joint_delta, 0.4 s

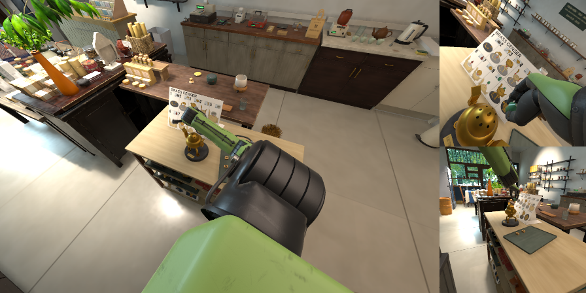R joints 15 36 83 -77 57, 519 -501 238, 1 -7 -100, 50 -86 7, 12, tips 15 32 124, 24 59 125, 6 59 125, -10 43 56. Torso joints 920. Base. Head -58 54. Camera 89 -63 866, 31 -50 -81, -85 -53 0

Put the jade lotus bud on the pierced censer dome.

R540459465493471488t500512496i499494498m500494497r500500500 B500500500 E501500
